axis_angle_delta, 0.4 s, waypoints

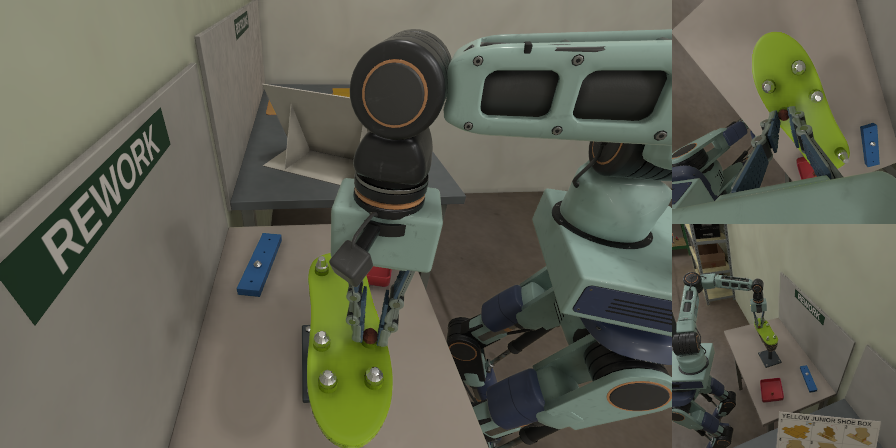R 370 334 231, 0 0 -100, 100 9 0, 17. Base. Camera 345 608 576, 21 -78 -58, -96 -28 2

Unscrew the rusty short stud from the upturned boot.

position: 0.0 0.0 0.0; rotation: 0.00 0.00 1.00 51.1; gripper: 0.0
base: 0.0 0.0 0.0
